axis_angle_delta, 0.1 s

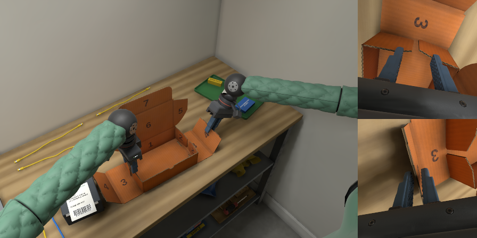R 628 -504 57, 11 48 -87, 20 85 49, 14. L 709 -166 82, 0 0 -100, 98 -17 0, 45. Base. Camera 184 150 920, 48 -51 -72, -72 -69 1

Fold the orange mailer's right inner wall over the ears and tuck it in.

right position: 0.0 0.1 -0.3; rotation: 0.06 0.97 -0.24 0.1
left position: 0.0 0.1 -0.5; rotation: 0.72 0.68 -0.13 0.2; gripper: 4.6
base: 0.0 0.0 0.0
